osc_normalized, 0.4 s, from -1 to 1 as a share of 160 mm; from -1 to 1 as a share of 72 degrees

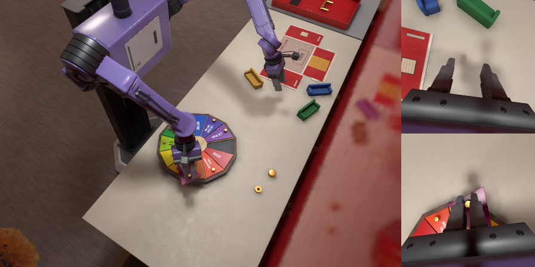R 509 -291 121, 28 -30 -91, -72 -69 0, 12. L 613 292 108, 44 4 -90, 9 -100 0, 48. Base. Camera 755 -627 1029, -28 47 -84, 85 52 0

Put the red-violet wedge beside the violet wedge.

[0.160, 0.588, -0.007, 0.001, 0.008, 0.319, 1.00, -0.086, 0.597, 0.002, -0.003, 0.001, -0.100, -0.03, 0.000, 0.000, 0.000]
